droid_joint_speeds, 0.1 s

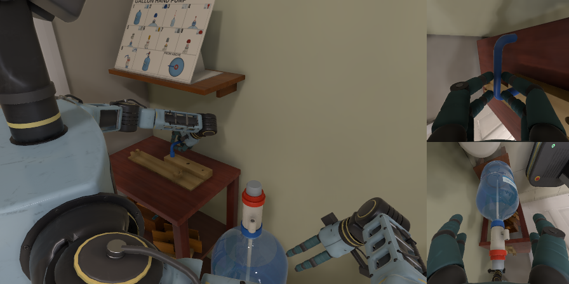R joints 71 40 -86 73 110 -63 -159, 545 -129 894, -2 54 -84, -100 -3 0, 112, tips 19 -66 131, 19 66 131, -19 66 131, -19 -66 131. L joints 62 47 -77 60 32 -103 120, 495 553 913, -24 76 -60, 16 -58 -80, 10, tips 19 13 132, 19 -14 132, -19 -15 132, -19 14 132. Torso joints 735. Base. Camera 79 -408 1453, 47 75 -46, 85 -53 -1

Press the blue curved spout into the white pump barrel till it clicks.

[0.00, 0.00, 0.00, 0.00, 0.00, 0.00, 0.00, 0.00, 0.000, 0.000, 0.000, 0.000, 0.000, 0.000, 0.000, 0.000, 0.000, 0.000, 0.000, 0.000, 0.00, 0.00, 0.00, 0.00, 0.00, 0.00, 0.00, 1.00, -0.002, -0.031, -0.016, 0.000, 0.067, -0.030, 0.000, 0.060, -0.026, 0.000, -0.060, -0.020, 0.000, 0.000, 0.000, 0.00]
